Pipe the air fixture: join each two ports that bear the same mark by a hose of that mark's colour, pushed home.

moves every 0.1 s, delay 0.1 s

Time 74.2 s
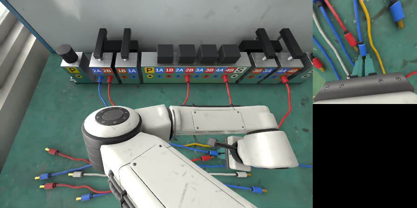C567 R559635254500600500514500599009e477560259 E500567

R500492507
R500492514
R500494519
R500497523
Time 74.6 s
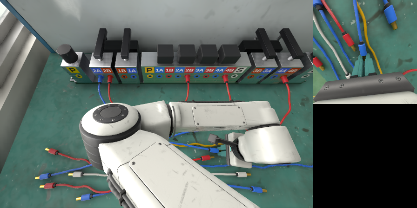C567 R559632258500600500514500599009e477558261 E500567

R500499524
R500502522
R500504517
R501506512
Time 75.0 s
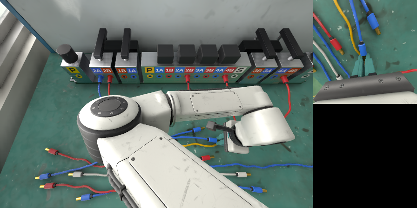C567 R559632267500600500514500599009e478556263 E500567

R501507507500500500516
hold
hold
R500500500
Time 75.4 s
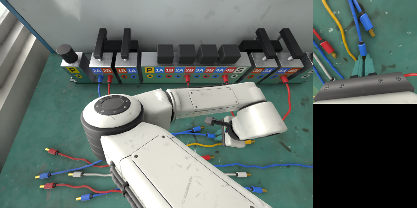C567 R559634270500600500514500599009e479557263 E500567

hold
hold
hold
hold
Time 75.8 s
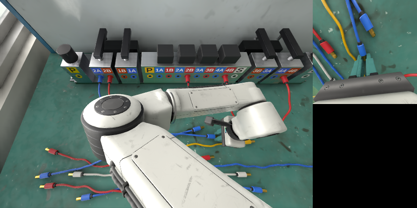C567 R559634270500600500514500599022e479557263 E500567

R499497500
R498487500500500498500
R495478500500500495500
R488479500499500490500
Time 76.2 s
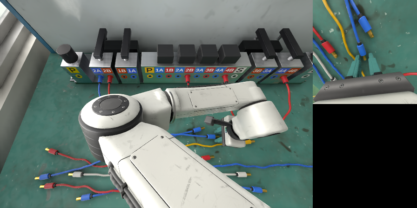C567 R558631270502600500514500599025e475554261 E500567

R483486501498500486505
R483491501498500485500
R487493501499500488500
R493496500499500493500
